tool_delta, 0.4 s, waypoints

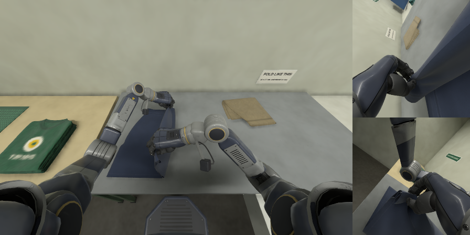R -74 426 184, -42 91 0, -91 -42 0, 0, tips 15 43 122, 21 58 125, 4 57 124, -12 53 122, -27 54 109. L -52 519 524, 13 92 36, -98 17 -9, 0, tips 16 -44 122, 21 -59 125, 4 -59 125, -13 -55 122, -27 -57 109. Base. Head 0 50. Camera 1493, 0 77 64, 100 0 0

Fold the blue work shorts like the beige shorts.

R498510526504500500500t502518492i499486495m500495498r500500500l500500500 L498513502502499502499t502482492i499513495m500507497r500500499l500500500 B500500500
